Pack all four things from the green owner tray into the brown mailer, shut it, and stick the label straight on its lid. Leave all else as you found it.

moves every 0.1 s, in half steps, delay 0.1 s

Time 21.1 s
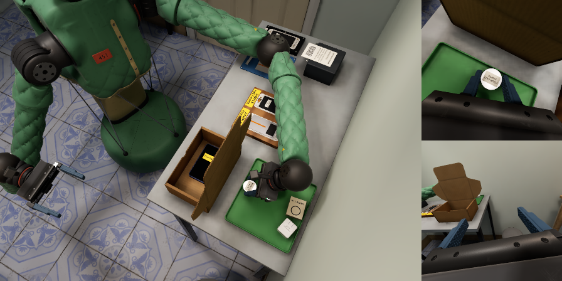C563 R390705314592514463464492407110e278801368 L517744331446583514526501596044e544712449

L499496502500500500497
L501496504500500500497
L501496504500500500497
L499498502500500500497
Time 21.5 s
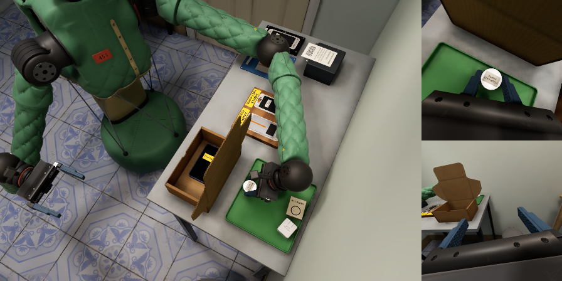C563 R390705314592514463464492407110e278801368 L517744331446583515526500596044e544712449

L499494502500500500497
L499480502500500500497
L502466505500500500497
L506456519500494500497
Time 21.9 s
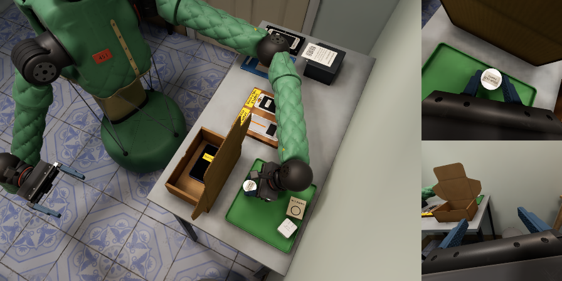C563 R390705314592514463464492407110e278801368 L517743331446583515526500596044e544712449

L510454536498486499497
L519458560498476499497
L524462581500472500500
L524466592499470502500
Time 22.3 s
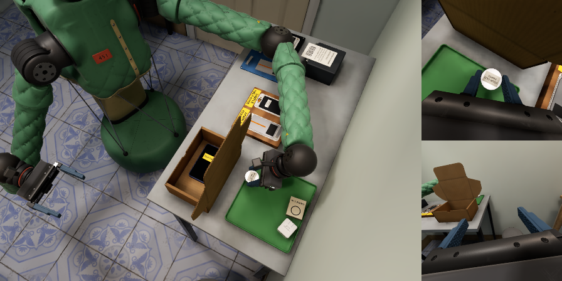C563 R390705314592514464464492407110e279801368 L519734338446584509516500599044e549709459

L520470597499468502500e540502608
L516476597501470503500e534496612
L511478598502470501500e528498612
L504480601500470500500e522504616
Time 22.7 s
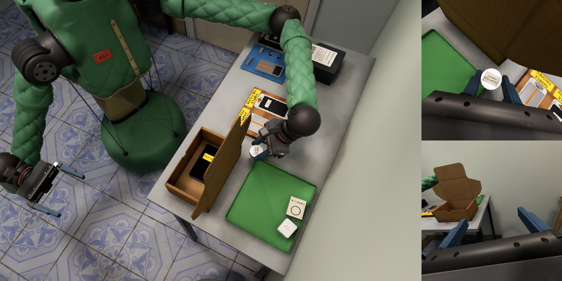C563 R390705314592514463464492407110e278802368 L524728358445583496494501600044e558708484

L496484600499472502500e516500614
L482484598499474502500e510498608
L463484591502474501500
L441478574502472501500
